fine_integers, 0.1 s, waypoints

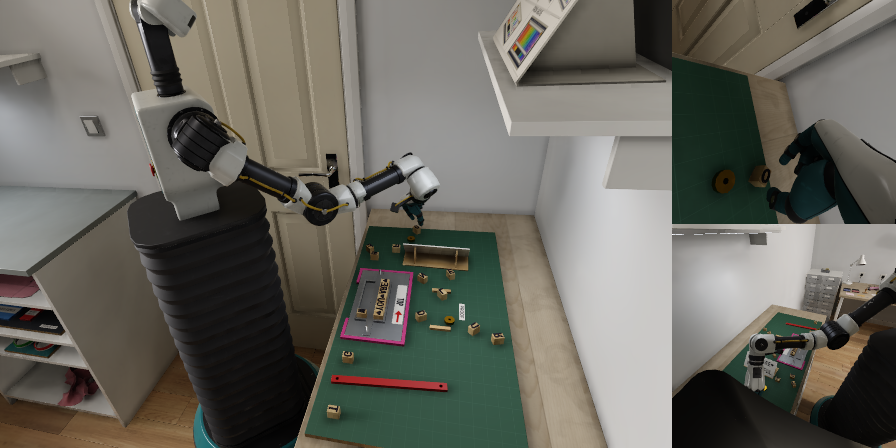R 619 -147 66, 34 0 -94, 1 100 0, 18, tips 15 24 124, 15 70 126, 7 43 74, -10 40 66, -22 39 59. Base. Camera -90 -1103 789, 34 78 -52, 89 -45 -9
61880,-14661,6555,138,27972,28,1752,1488,2416,12395,1538,7005,12572,665,4333,7417,-975,4027,6591,-2170,3934,5914,0,0,0

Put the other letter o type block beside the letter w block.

62025,-14613,4733,181,27997,-22,1706,1500,2401,12395,1534,6979,12571,661,4367,7350,-980,3940,6521,-2156,3933,5917,78,1,2
